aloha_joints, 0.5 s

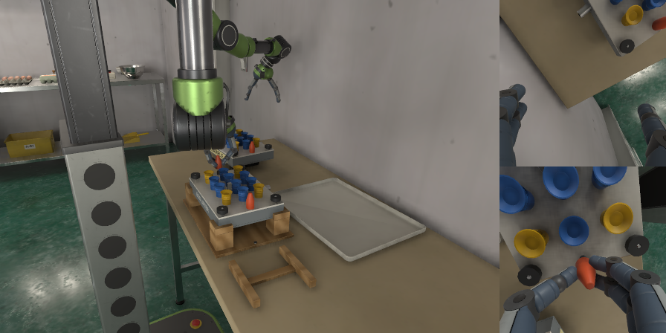R joints -69 -11 109 -35 -92 -100, 245 54 141, -7 2 -100, -97 24 8, 10, tips 0 -13 144, 12 16 146, -12 13 146. L joints 16 48 40 -35 -109 -62, 647 450 240, 0 0 -100, -77 64 1, 126, tips 0 75 145, 12 -74 147, -12 -74 147. Torso joints 843. Base. Camera -156 -851 535, 45 80 -38, 87 -49 1
[0.285, 0.840, 0.701, -0.608, -1.911, -1.079, 1.00, 0.000, 0.075, 0.145, 0.012, -0.074, 0.147, -0.012, -0.074, 0.147, -1.203, -0.199, 1.908, -0.618, -1.608, -1.752, 0.08, 0.000, -0.013, 0.144, 0.012, 0.016, 0.146, -0.012, 0.013, 0.146, 0.843, 0.000, 0.000, 0.000]

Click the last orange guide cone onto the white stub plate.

[0.285, 0.840, 0.702, -0.608, -1.911, -1.080, 1.00, 0.000, 0.075, 0.145, 0.012, -0.074, 0.147, -0.012, -0.074, 0.147, -1.170, -0.193, 1.855, -0.570, -1.556, -1.750, 0.00, 0.000, 0.015, 0.128, 0.012, -0.013, 0.132, -0.012, -0.012, 0.134, 0.843, 0.000, 0.000, 0.000]
